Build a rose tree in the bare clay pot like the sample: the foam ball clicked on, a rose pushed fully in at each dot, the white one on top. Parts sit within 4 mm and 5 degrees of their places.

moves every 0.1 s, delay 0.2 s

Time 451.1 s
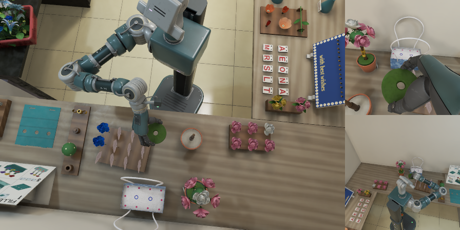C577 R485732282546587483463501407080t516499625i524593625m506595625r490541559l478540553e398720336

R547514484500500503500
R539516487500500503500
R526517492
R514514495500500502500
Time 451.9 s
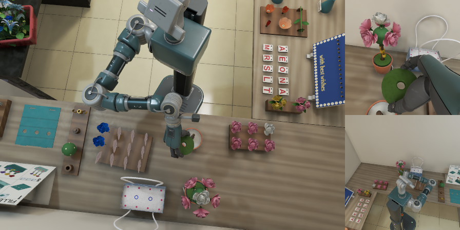C577 R507742274541590484463500407080t516499625i524593625m506595625r490541559l478540553e418720321

hold
Rt500505500i499496501m501499500
hold
R501500501
hold
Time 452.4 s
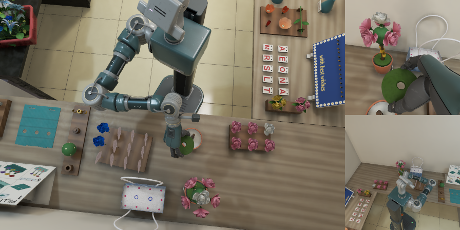C577 R507742274541590484463500407081t516499625i523593625m507595625r490541559l478540553e418720321

hold
R507502508
R514504515
R521506521
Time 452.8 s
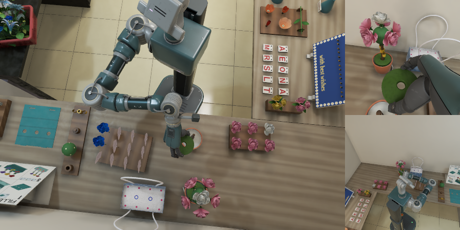C577 R508742275541590484463500407081t516499624i523593626m507595625r490541559l478540553e418720320

R523506522500501499500e515499492
R522506522e515492492
R519506519e512484494
R512508512e506486496
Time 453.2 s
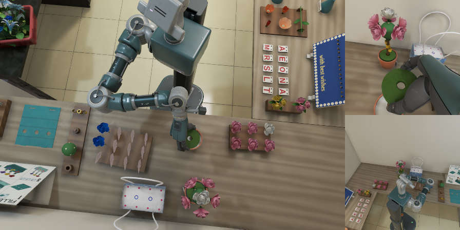C577 R516745283542589483462500407081t516499624i523593626m507595625r490541559l478540553e424719317

R506511506e501489499
R501515502e497496500
R500513501e496496501
R501519501
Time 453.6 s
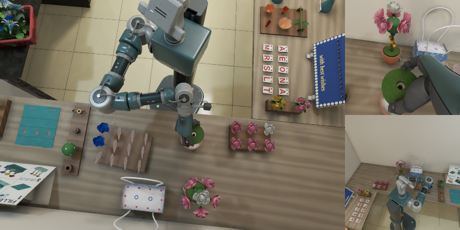C577 R519750286542589483462500407081t516499624i523593626m507595625r490541559l478540553e426715316

R501525501
R501531501e497526502
R500533501e498528503
R501529501e498531504
